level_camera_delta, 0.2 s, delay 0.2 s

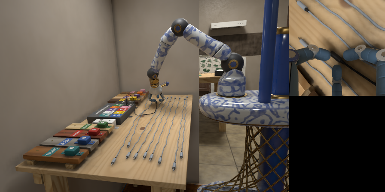R 73 370 1414, 11 84 53, -16 54 -83, 25, tips 0 -21 132, 18 10 132, -18 10 132. Base. Camera 395, -1 23 97, 100 6 0

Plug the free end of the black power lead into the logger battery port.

R486519505500491498480t500503498i494498498m506497498 B500500500
